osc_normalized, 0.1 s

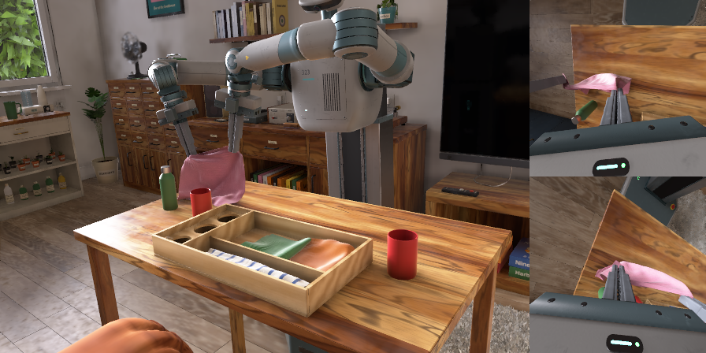R 500 -308 137, -9 25 -96, -28 92 26, 3. L 499 -112 177, -1 -24 -97, -23 94 -23, 2. Base. Camera 1425 802 460, -73 -63 -28, -64 77 -6

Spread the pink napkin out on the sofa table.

[-0.042, 0.002, -0.044, 0.003, -0.007, 0.008, 1.00, -0.058, 0.000, -0.053, -0.008, 0.005, -0.032, 1.00, 0.000, 0.000, 0.000]
